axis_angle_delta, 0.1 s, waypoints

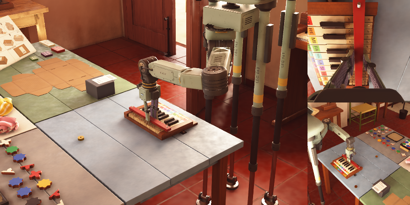R 514 -165 56, 0 0 -100, 99 -15 0, 23. Base. Camera 1759 1063 999, -64 -62 -45, -68 73 -3

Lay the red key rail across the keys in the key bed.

position: 0.0 0.0 -0.2; rotation: 0.08 0.15 0.99 0.6; gripper: 3.3
base: -0.1 0.0 0.0
